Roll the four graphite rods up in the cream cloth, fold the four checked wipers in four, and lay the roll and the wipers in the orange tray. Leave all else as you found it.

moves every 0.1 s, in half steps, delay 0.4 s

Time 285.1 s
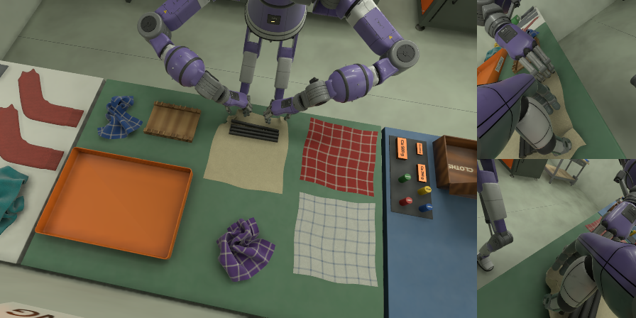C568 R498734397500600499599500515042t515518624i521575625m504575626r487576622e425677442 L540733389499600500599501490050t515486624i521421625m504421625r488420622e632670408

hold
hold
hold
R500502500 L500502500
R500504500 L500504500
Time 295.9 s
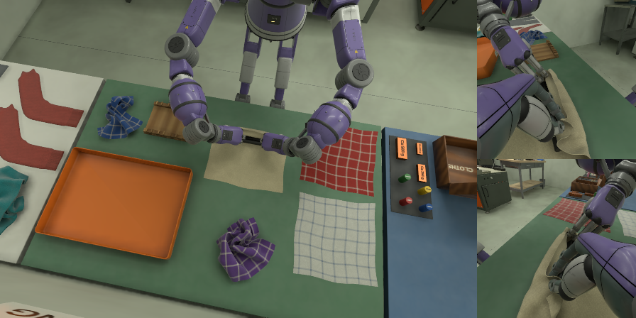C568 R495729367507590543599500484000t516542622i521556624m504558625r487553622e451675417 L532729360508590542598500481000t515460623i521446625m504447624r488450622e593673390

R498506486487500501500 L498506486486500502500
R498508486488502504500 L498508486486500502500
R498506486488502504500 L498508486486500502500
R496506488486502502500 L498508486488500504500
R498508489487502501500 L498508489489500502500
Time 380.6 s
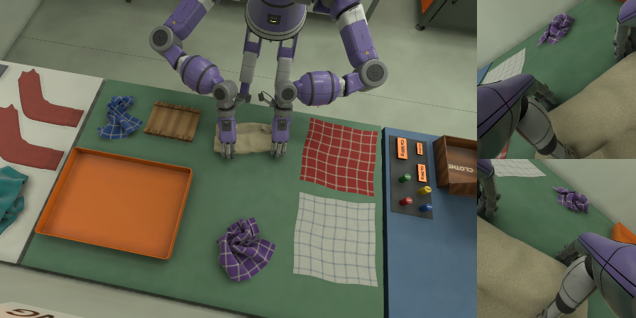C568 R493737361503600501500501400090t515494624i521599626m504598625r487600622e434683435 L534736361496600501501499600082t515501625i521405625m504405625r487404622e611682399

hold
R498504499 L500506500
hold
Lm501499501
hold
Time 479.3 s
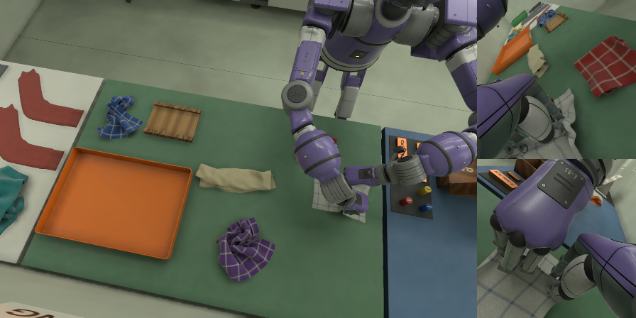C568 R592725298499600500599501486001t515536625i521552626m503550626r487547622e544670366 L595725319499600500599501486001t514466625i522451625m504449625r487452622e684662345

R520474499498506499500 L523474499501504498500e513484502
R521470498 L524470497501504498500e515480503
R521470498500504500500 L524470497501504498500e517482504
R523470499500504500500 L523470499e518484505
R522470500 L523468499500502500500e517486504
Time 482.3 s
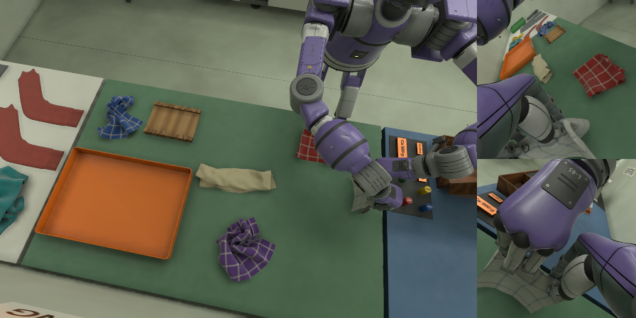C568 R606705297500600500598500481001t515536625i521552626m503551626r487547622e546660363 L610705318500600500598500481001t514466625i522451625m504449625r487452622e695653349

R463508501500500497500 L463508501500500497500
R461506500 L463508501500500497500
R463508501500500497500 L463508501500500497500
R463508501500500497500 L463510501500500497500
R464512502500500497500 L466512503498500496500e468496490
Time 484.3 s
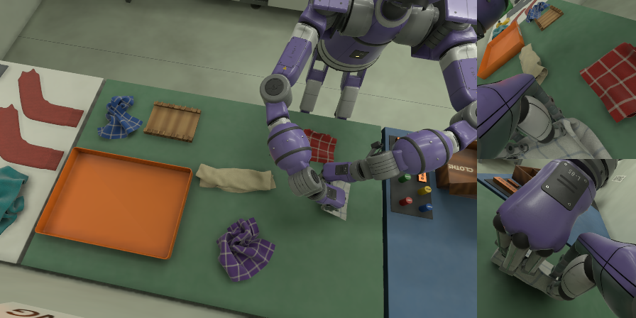C568 R574724301512599497598488481001t515536625i521552626m503551626r487547622e528673374 L578724321512599498597488481001t514466625i522451625m504449625r487452622e662658341

R475526507500500497500 L475524507498500496500
R475524507500500497500 L475524507500500497500e468504504
R479520505500500497500 L479520505500500497500e475504504
R486514502500500497500 L486514502e481504503
R492510501 L493510503
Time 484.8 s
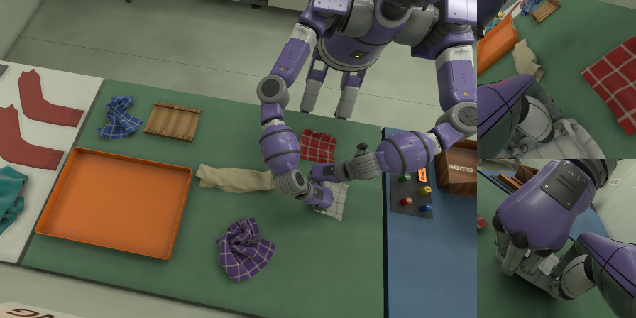C568 R568730302515599497597485481001t515536625i521552626m503551626r487547622e526677376 L572730322515599497597485481001t514466625i522451625m504449625r487452622e653662342

hold
R500502500
hold
L499500502i499505498
R497498500t500507497i500497498m501501499r500505500 L497500500t501494498i499500500m500498500r500496500
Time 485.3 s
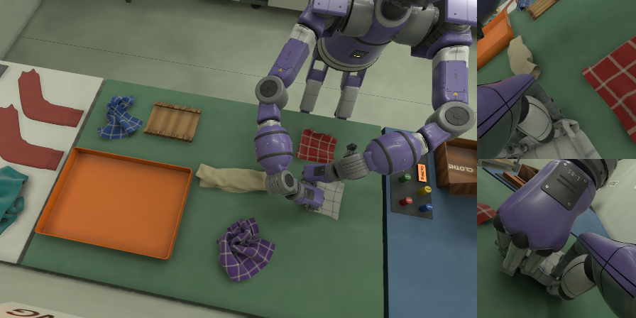C568 R564734303517598496597483481001t515536625i521552626m503551626r487547622e526678377 L568734323517599497597483481001t514466625i522451625m504449625r487453622e649662343

Rt500498499i500509501m500509500r500510500 L496498502t501501500i500488502m500490501r499486501
R494498501t500492500i500513500m501512500r499517500 L494498501t501507500i500484501m500487501r500484500
R494498501t500490500i499515500m500513500r501512500 L494498501t500509500i500485499m500488500r501490499
R493498500i500507499r501509500 L494498501r501492499
R494498501t500497500r501505500 L494498501
R494498501 L494496501i500499500
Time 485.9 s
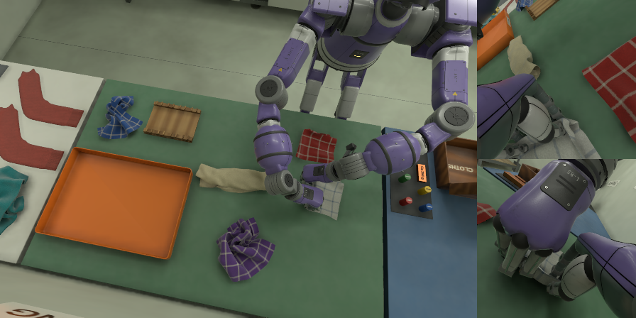C568 R563734303517599496597483481005t515536624i521557626m504556625r487554622e526678377 L568734324517599497597483481006t515465624i521445626m504443625r486444622e648662343

R494498501 L494498501
R494498501 L496498499
R494498501 L496498499
R494498501 L494498501
R494498501 L494498501
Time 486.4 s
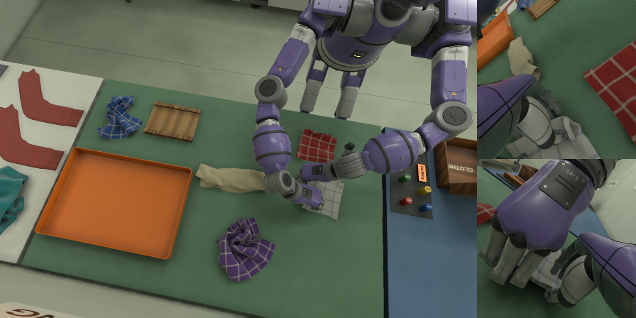C568 R562733303517599496597483481025t515527625i521566625m504567625r488567622e525678377 L566733324517599497597483481025t515473624i521433625m504434625r487433621e647662343

hold
L497500500
hold
hold
R500496500t500498500i500502500m500502500r500502500 L499494502t500503500i500497500m500496500r500497500
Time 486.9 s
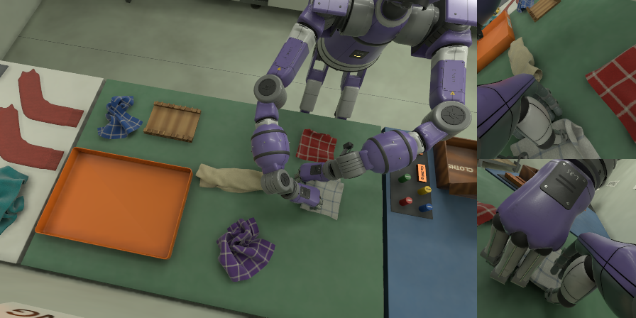C568 R560733304517599497597483481024t515527625i521566625m504567625r488567622e525678378 L565733324517599497597483481025t515473624i521433625m504434625r487433621e646662343

R497490500499500502500t500497500i500504500m500504500r500504500 L497490500i500496500r500496500
R496482499500500503500 L496482502500500503500t500503500i500497500
R496478499502500504500t500498500 L496478502501500506500
R496474499501500506500 L499474502
R493474500501500506500 L502474501501498506500
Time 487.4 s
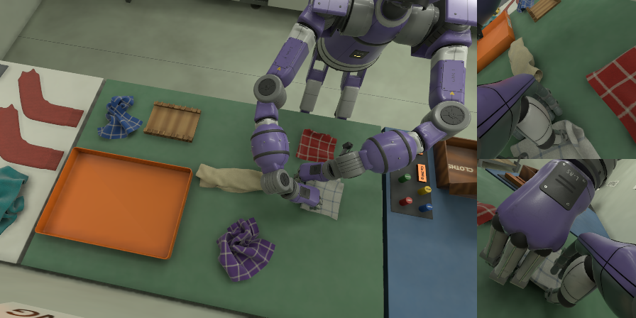C568 R560732304516599496597483481028t515525625i521568625m504568625r488569622e524677378 L564732324517599497597483481030t515475624i521431625m504431625r487431621e646662343

R492470501501502506500e483476503 L503470502501498506500
R492466501503504507500 L508466499503496507500
R490462503501512508500 L519462497501488508500
R489458505501522508500 L533458494500478510500e557466491
R489456505503530510500 L546456493500470510500
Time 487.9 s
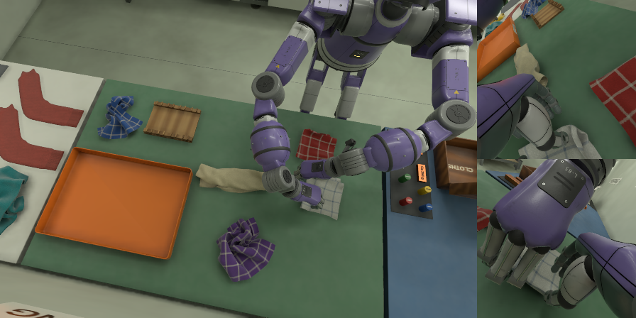C568 R559726303513599497597487481031t515524625i521570625m504570625r488571622e522673378 L564726325513599497597487482032t515476624i521430625m504430625r487429621e649659342

R489456505503534510500 L553456493502466511500
R492458504504538508500 L556460493500462510500
R494462505504538505500 L556464490500462507500
R497468505502536504500 L547470492501466506500e552464509
R498476506502534501500 L546476490502466501500
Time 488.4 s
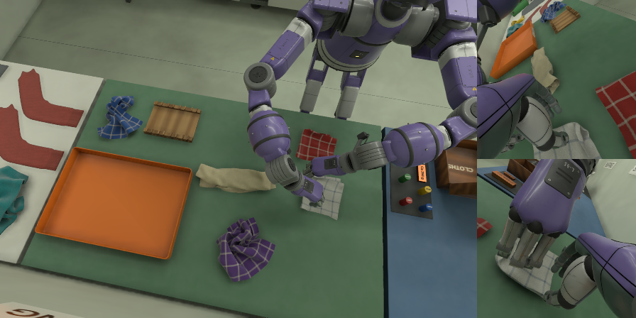C568 R556716304504600498593495464032t515524625i521570625m504570625r488571622e513667383 L571716324505600499600495499032t515476624i521430625m504430625r487429621e665651341

R501482506500532500500 L543480491500468500500
R503484507500530500500 L540484491500468500500
R505484506500530500500e485480514 L538486490500470500500
R506486509500530500500 L540486489501468498500
R508486510498532499500 L540486489501468498500
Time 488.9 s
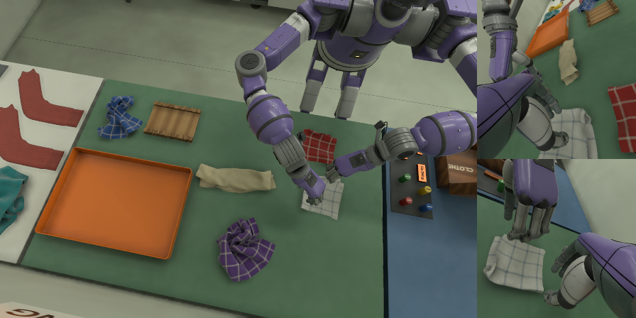C568 R555707306500600500575500434032t515524625i521570625m504570625r488571622e507661388 L585707321500600500594501533032t515476624i521430625m504430625r487429621e680642344

R509488511498532499500 L537488489500470500500
R511490512501532498500 L535488488500470500500e525488510
R511490512501530498500 L535490488500468500500e518486510
R509490511500530500500 L535492488500468500500
R511494512500532500500 L535494488500470500500
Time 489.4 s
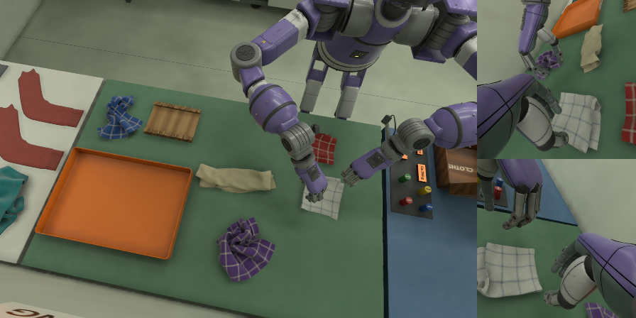C568 R556704308500600499556499417032t515524625i521570625m504570625r488571622e504658392 L595704319500600500583500556032t515476624i521430625m504430625r487429621e688640346

R511494512500532500500 L534494487501470498500
R512496514500530500500 L532494488501470498500
R512496514500530500500 L531496487500470500500
R514496515500532500500 L532496486500468500500
R514496515500532500500e509492487 L530496485498468499500
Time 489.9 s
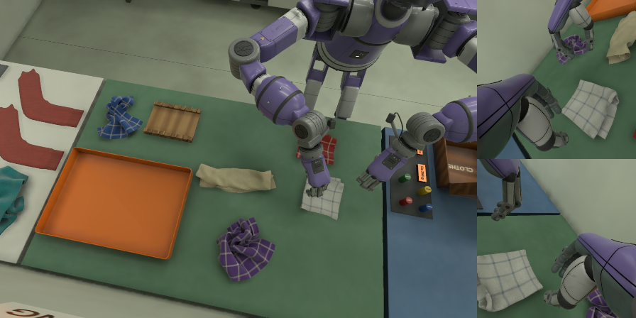C568 R559701312500600499528499404032t515524625i521570625m504570625r488571622e503656393 L605701315499600500562500579032t515476624i521430625m504430625r487429621e693638349

R516496516500530500500 L529496486498470499500
R517496517500530500500 L528496485500470500500e499494502
R517498517502530501500 L526498484500470500500e497492500
R515500513502526501500 L522500486501474498500e494496498
R510500510500518500500 L516500491501482498500e498500499
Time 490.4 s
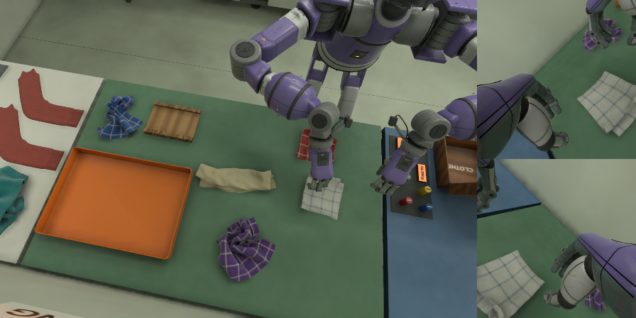C568 R562700315500600499503499400032t515524625i521570625m504570625r488571622e505655390 L612700312500600500540500592032t515476624i521430625m504430625r487429621e696638350

L508500496500490500500e500498500
hold
hold
hold
hold
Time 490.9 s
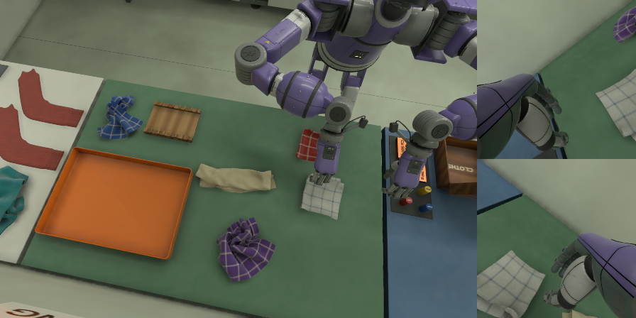C568 R566700318500600499481499402032t515524625i521570625m504570625r488571622e508655387 L617700309500600500519500598032t515476624i521430625m504430625r487429621e695637350

hold
B500498500
B501494500
R500500500 B502490500
B503485500
L498500499 B504481501
B505477501
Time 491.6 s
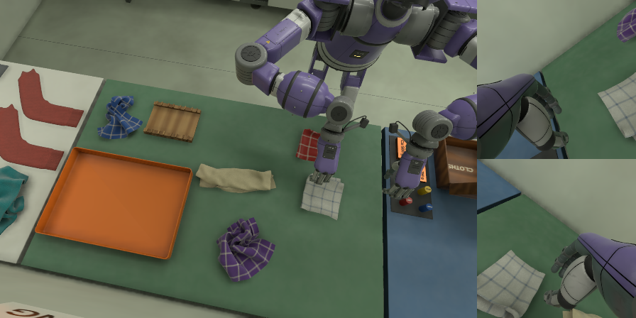C568 R565700319499600499481499402032t515524625i521570625m504570625r488571622e507655387 L617700309500600500519500598032t515476624i521430625m504430625r487429621e694637350

B506474500
B507471500
B508467501
B508465501
B508464501
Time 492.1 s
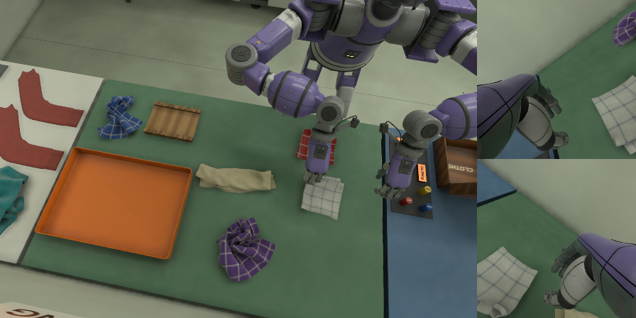C568 R556700318499600499482499402032t515524625i521570625m504570625r488571622e497655386 L608700309500600500519500598032t515476624i521430625m504430625r487429621e684637350

B509462500
B509461501
B509460501
B509461501
B509461500
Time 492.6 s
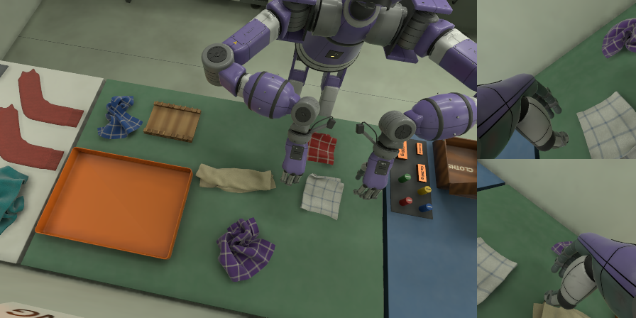C568 R536700318499600499482499402032t515524625i521570625m504570625r488571622e478655385 L588700308500600500518500598032t515476624i521430625m504430625r487429621e666637350

B509461500
B508463501
B508465501
B507468501
B507470500
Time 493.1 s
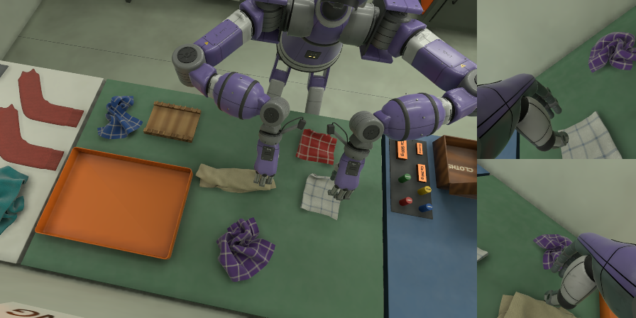C568 R518700317499600499482499402032t515524625i521570625m504570625r488571622e457655385 L569700307500600500518500598032t515476624i521430625m504430625r487429621e645637349

B506472500
B506476500
B505480501
B504485501
B502489500
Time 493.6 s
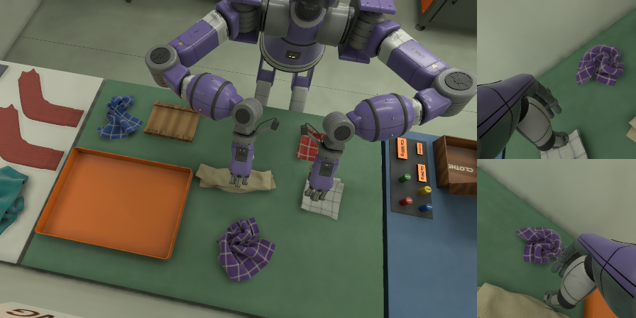C568 R500700316500600499482499402032t515524625i521570625m504570625r488571622e440655384 L552700307500600500518500598032t515476624i521430625m504430625r487429621e628637349

B501493500
hold
hold
hold
B504498500
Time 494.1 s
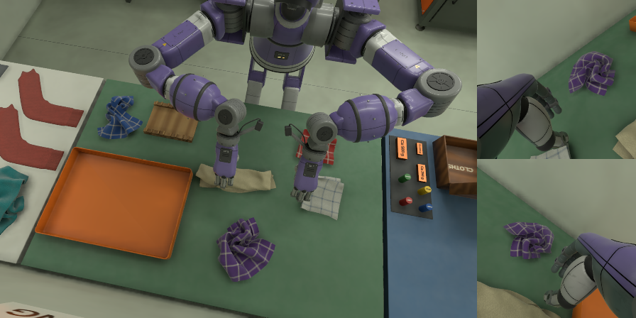C568 R491700316500600499482499402032t515524625i521570625m504570625r488571622e432655383 L543700306500600500518500598032t515476624i521430625m504430625r487429621e620637349

B513494499
B522491498
B522491498
B513494499
hold
